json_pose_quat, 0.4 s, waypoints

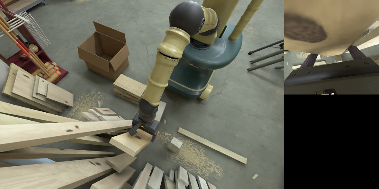R 649 -11 391, 24 7 -97, 7 -100 -6, 94. Camera 812 80 1112, -43 -26 -87, -53 85 0
{"arm": {"position": [0.649, -0.011, 0.391], "rotation": [0.032, -0.991, -0.029, -0.124], "gripper": 0.094}}

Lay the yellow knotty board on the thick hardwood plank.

{"arm": {"position": [0.587, -0.058, 0.427], "rotation": [0.056, -0.993, -0.053, -0.085], "gripper": 0.084}}
